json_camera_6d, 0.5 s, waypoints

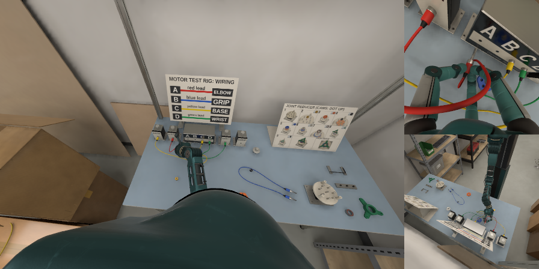R -96 87 876, 6 -1 100, 100 8 -6, 4, tips 0 -20 150, 5 3 154, -5 3 154. Base. Camera 811, 0 -59 -81
{"arm": {"position": [-0.096, 0.087, 0.876], "rotation": [0.075, -0.997, -0.015, 0.995, 0.076, -0.062], "gripper": 0.004, "thumb": [0.000, -0.020, 0.150], "index": [0.005, 0.003, 0.154], "middle": [-0.005, 0.003, 0.154]}, "base": [0.000, 0.000, 0.000]}

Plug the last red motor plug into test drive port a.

{"arm": {"position": [-0.083, 0.072, 0.825], "rotation": [-0.270, -0.927, -0.260, 0.957, -0.230, -0.175], "gripper": 0.034, "thumb": [0.000, 0.002, 0.138], "index": [-0.032, -0.018, 0.119], "middle": [0.033, -0.019, 0.118]}, "base": [0.000, 0.000, 0.000]}
